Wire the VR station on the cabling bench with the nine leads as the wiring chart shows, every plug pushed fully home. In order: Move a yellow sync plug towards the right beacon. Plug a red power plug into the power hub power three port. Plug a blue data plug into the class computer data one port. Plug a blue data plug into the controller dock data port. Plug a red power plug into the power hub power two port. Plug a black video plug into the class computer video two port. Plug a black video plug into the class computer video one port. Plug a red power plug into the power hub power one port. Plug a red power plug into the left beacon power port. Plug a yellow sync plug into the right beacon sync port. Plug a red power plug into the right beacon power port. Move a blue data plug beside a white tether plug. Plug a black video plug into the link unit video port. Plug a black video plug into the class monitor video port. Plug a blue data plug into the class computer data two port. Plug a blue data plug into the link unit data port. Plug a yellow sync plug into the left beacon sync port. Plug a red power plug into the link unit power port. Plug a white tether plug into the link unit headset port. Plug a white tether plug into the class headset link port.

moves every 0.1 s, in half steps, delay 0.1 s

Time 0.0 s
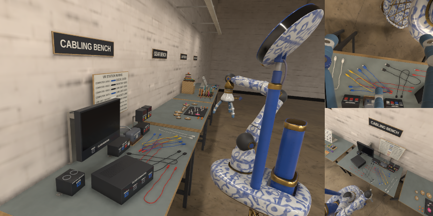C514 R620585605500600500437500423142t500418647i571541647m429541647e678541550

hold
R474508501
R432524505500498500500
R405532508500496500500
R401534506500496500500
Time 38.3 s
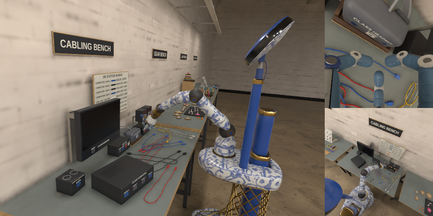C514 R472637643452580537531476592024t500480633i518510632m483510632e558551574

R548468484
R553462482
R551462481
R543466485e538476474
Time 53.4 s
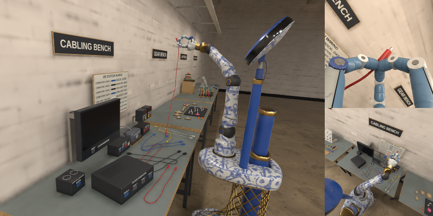C514 R527462655408482534538451578000t500491633i505503630m493506634e618525580

hold
hold
hold
hold
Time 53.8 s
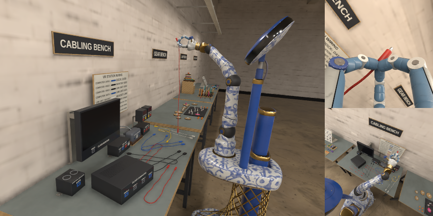C514 R527462655408482534538451578000t500491633i505503630m493506634e618525580

hold
hold
hold
hold
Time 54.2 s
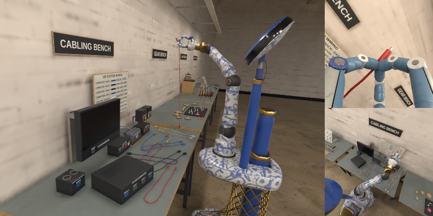C514 R527462655408482534538451578000t500491633i505503630m493506634e618525580

hold
hold
hold
hold
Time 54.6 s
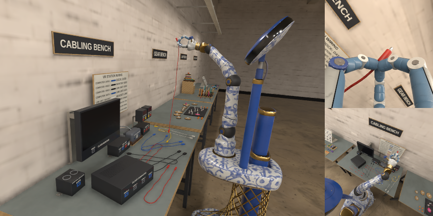C514 R527462655408482534538451578000t500491633i505503630m493506634e618525580

hold
hold
hold
hold
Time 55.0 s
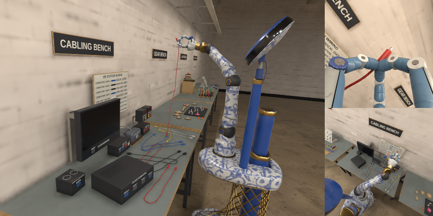C514 R527462655408482534538451578000t500491633i505503630m493506634e618525580

hold
hold
hold
hold
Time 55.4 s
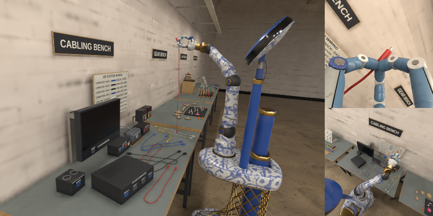C514 R527462655408482534538451578000t500491633i505503630m493506634e618525580

hold
hold
hold
hold
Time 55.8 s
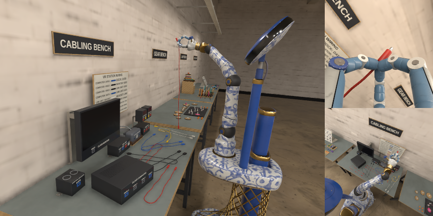C514 R527462655408482534538451578000t500491633i505503630m493506634e618525580

hold
hold
hold
hold
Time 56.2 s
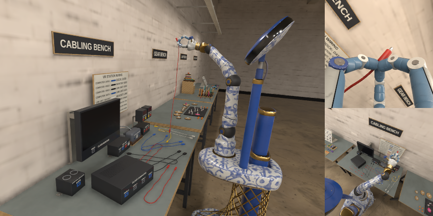C514 R527462655408482534538451578000t500491633i505503630m493506634e618525580

hold
R513510502499490496500
R525518504498480491500
R532520506498476491500
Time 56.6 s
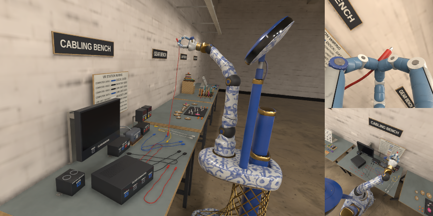C514 R529464655406484530534450580000t500491633i505503630m493506634e618525580

R529524506498478491500
R521538508498486491500
R513554515498494491500
R518570526496500490500t500523479i476487473
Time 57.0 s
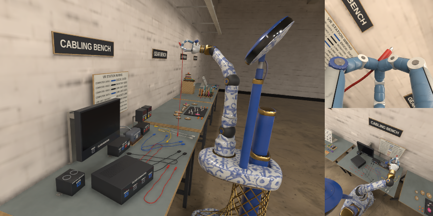C514 R535471657402491518520450584000t500491633i505503630m493506634e618525584

R527580543496502487500
R539576556496502487500m528482466
R545568565495502486500i476486473
R547562568495502486500
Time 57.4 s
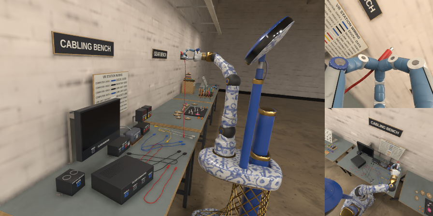C514 R541488667402499520517451585000t500491633i505503630m493506634e619525583

R549560569495502486500
R549564569496502487500
R543568566496502487500
R539570564496504487500
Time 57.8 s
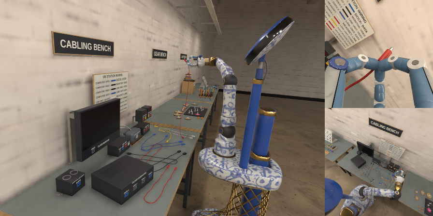C514 R552502682403510521514452586000t500491633i505503630m493506634e617526592

R535572566495504486500
R529574568495502486500
R523576571496502487500
R509576570495504488500e500520557
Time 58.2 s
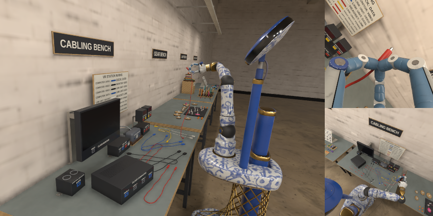C514 R560521699405521523510453588000t500491633i505503630m493506634e615530607

R496576568495504488500
R481578563496504487500
R464578556496502487500
R452578543496502487500
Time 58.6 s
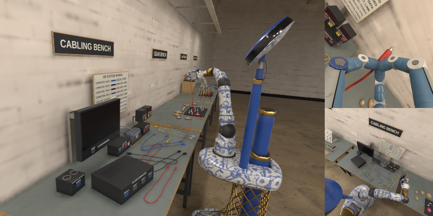C514 R557536712407530523508455589000t500491633i505503630m493506634e614534616

R446582532496504487500
R440580517495504488500
R436582504495504488500
R438582494496504487500
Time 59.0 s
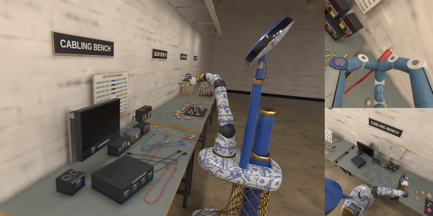C514 R545555717411539524506457590000t500491633i505503630m493506634e609538622

R440584484496504487500
R442584477495504486500
R445584474495504486500
R445584472495502488500
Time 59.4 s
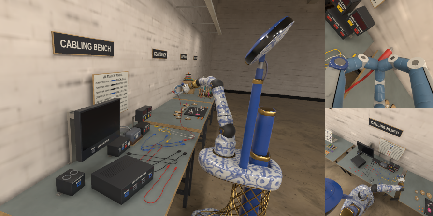C514 R531574714416548525504460591000t500491633i505503630m493506634e603538620

R446582470495502488500
R448582469494504487500
R447584467494504487500
R445584472496502487500
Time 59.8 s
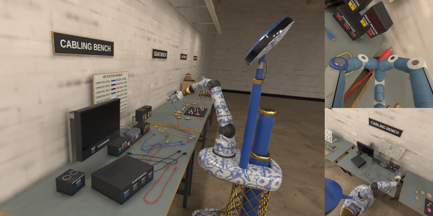C514 R520593707421556524502463593000t500491633i505503630m493506634e597538618

R445586474496502487500
R447586480495502488500
R451590485494502487500
R464594490494504487500
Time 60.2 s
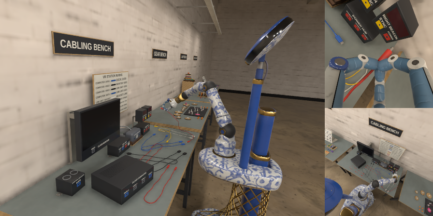C514 R507615702428565523500467594000t500491633i505503630m493506634e587544621

R478600490495504488500
R489602494495502488500e464536519
R492602497495502488500
R487602498495504488500
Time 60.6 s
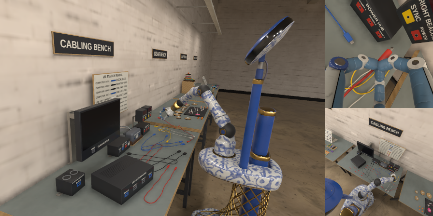C514 R503635700433572521499471596000t500491633i505503630m493506634e581549624

R484600501495504488500
R470580508496502490500
R458558513498502491500
R458538513497502494500
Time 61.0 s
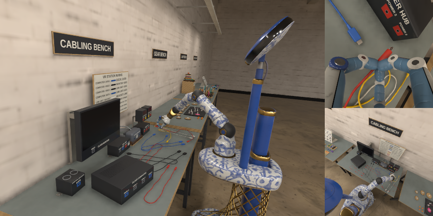C514 R498655701440578520499474597000t500491633i505503630m493506634e572561630

R465520509
R481506506
hold
hold
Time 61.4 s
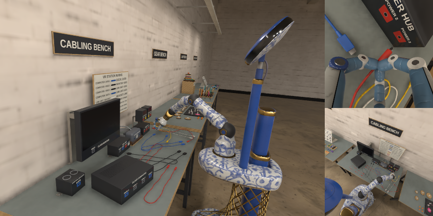C514 R492659703442579519499475597000t500491633i505503630m493506634e566569631

hold
R489502502499502496500
R476502503496504493500
R473502503
